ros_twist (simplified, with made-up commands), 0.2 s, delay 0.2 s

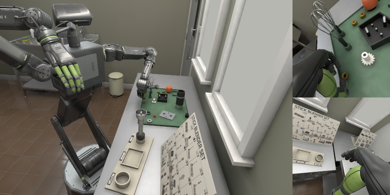R 391 -243 443, 0 0 -100, 100 0 0, 96, tips 15 -12 123, 21 106 124, 4 106 125, -13 107 122, -28 104 102. L 245 364 22, 0 1 -100, 63 -78 0, 15, tips 17 -26 106, 17 -68 107, 6 -44 74, -10 -40 66, -22 -39 60. Base. Camera 953 -516 721, -53 68 -51, 78 63 3

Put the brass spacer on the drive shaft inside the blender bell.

right_twist: {linear: {x: 0.000, y: 0.000, z: 0.000}, angular: {x: 0.00, y: 0.00, z: 0.00}}
right_gripper: {position: 0.096}
right_thumb: {thumb_x: 0.000, thumb_y: 0.000, thumb_z: 0.000}
right_index: {index_x: 0.000, index_y: 0.000, index_z: 0.000}
right_middle: {middle_x: 0.000, middle_y: 0.000, middle_z: 0.000}
right_ring: {ring_x: 0.000, ring_y: 0.000, ring_z: 0.000}
right_little: {little_x: 0.000, little_y: 0.000, little_z: 0.000}
left_twist: {linear: {x: -0.004, y: 0.002, z: -0.033}, angular: {x: 0.00, y: 0.00, z: 0.00}}
left_gripper: {position: 0.014}
left_thumb: {thumb_x: 0.000, thumb_y: 0.000, thumb_z: 0.000}
left_index: {index_x: 0.000, index_y: 0.000, index_z: 0.000}
left_middle: {middle_x: 0.000, middle_y: 0.000, middle_z: 0.000}
left_ring: {ring_x: 0.000, ring_y: 0.000, ring_z: 0.000}
left_little: {little_x: 0.000, little_y: 0.000, little_z: 0.000}
cmd_vel: {linear: {x: 0.000, y: 0.000}, angular: {z: 0.00}}
